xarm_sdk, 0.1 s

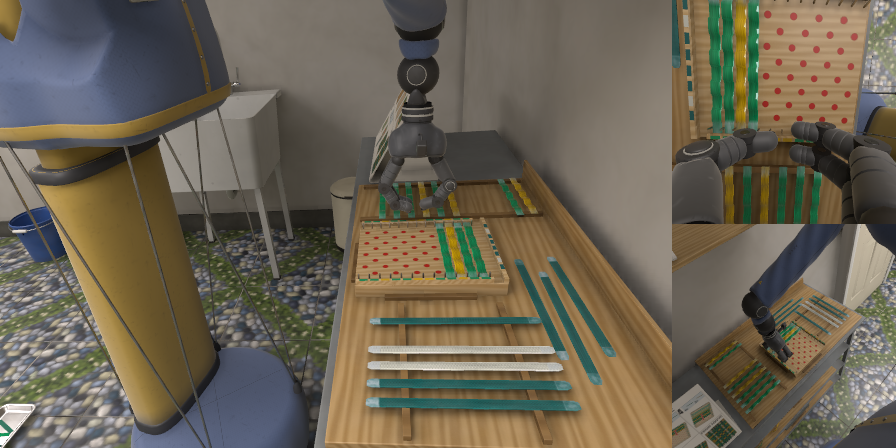R 629 45 84, 0 -12 -99, -97 -24 3, 14, tips 0 -19 158, 15 17 160, -15 17 160. Base. Camera 797 -789 499, -34 82 -46, 94 34 -9
arm.set_servo_cartesian([628.6, 45.1, 83.7, 178.5, -6.7, -76.1])
arm.set_gripper_position(76)
arm.move_thumb(0.0, -18.8, 158.4)
arm.move_index(15.2, 17.4, 160.3)
arm.move_middle(-15.2, 17.5, 160.1)
base.move(0.0, 0.0, 0.0)

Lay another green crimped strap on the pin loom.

arm.set_servo_cartesian([591.6, 91.7, 82.5, 180.0, -6.6, -75.8])
arm.set_gripper_position(75)
arm.move_index(15.2, 16.9, 160.2)
arm.move_middle(-15.2, 17.6, 160.1)
